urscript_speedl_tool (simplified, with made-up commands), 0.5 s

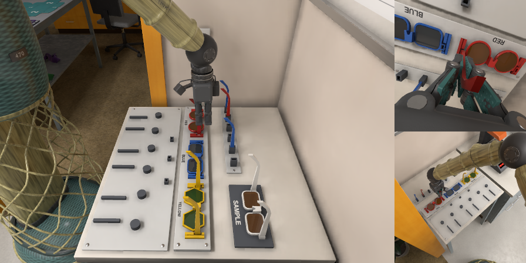R 19 519 690, 4 100 -1, 1 1 100, 4. Base. Camera 592, 0 64 77, 100 0 0

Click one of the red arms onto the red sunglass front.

speedl(in_tool([0.001, 0.000, 0.011, 0.00, 0.00, 0.00]), a=5)
rq_move(201)
set_base([0.000, 0.000, 0.000])
